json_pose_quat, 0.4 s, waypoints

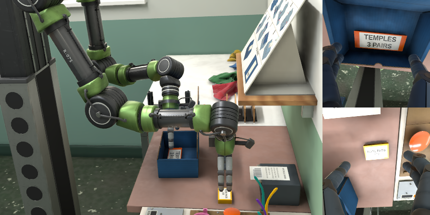R 580 -228 80, 0 0 -100, 2 -100 0, 100, tips 0 -59 145, 12 58 147, -12 58 147. L 392 -8 105, 0 0 -100, 6 -100 0, 126, tips 0 73 146, 12 -71 147, -12 -71 147. Base. Camera 599 -1331 776, -17 91 -39, 99 15 -7
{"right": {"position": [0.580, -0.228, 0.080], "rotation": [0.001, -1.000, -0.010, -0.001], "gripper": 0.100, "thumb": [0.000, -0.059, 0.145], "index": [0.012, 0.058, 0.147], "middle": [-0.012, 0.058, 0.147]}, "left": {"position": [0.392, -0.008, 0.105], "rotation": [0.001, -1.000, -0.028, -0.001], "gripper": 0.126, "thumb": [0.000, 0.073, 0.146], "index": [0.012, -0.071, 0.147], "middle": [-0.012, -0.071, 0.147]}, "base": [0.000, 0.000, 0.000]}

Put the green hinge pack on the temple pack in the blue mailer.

{"right": {"position": [0.579, -0.228, 0.080], "thumb": [0.000, -0.059, 0.146], "middle": [-0.012, 0.059, 0.147]}, "left": {"position": [0.380, 0.084, 0.107], "rotation": [-0.005, -0.999, -0.035, -0.009], "gripper": 0.102, "thumb": [0.000, 0.056, 0.146], "index": [0.012, -0.056, 0.147], "middle": [-0.012, -0.056, 0.148]}}
